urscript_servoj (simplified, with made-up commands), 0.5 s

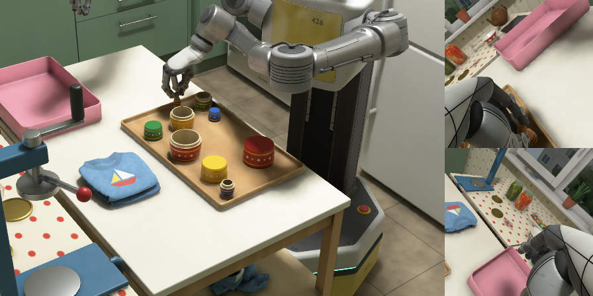R joints 24 129 -3 120 115 -58 34, 494 -443 315, 0 0 -100, 100 0 0, 104, tips 9 -10 133, 25 112 135, 7 113 135, -11 113 131. L joints 98 9 -80 120 54 -88 103, 405 -245 62, -1 1 -100, -87 50 1, 6, tips 17 -42 132, 26 -66 135, 6 -62 133, -11 -44 63. Torso joints 492. Camera 1885 823 1127, -70 -43 -57, -54 84 3
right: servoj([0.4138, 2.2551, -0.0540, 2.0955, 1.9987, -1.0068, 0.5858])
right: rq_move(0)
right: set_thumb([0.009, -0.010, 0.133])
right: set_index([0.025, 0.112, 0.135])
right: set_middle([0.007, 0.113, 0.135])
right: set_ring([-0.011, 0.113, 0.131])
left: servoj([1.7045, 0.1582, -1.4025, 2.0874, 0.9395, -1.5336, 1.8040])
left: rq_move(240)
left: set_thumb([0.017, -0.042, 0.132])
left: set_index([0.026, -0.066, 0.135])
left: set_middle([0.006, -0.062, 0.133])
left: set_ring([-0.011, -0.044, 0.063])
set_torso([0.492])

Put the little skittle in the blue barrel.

right: servoj([0.4101, 2.2546, -0.0507, 2.0944, 1.9981, -1.0070, 0.5861])
left: servoj([1.7235, 0.3567, -1.3054, 2.1650, 1.0482, -1.5129, 1.6825])
left: rq_move(255)
left: set_thumb([0.018, -0.061, 0.125])
left: set_index([0.023, -0.051, 0.129])
left: set_middle([0.006, -0.054, 0.131])
left: set_ring([-0.011, -0.046, 0.060])
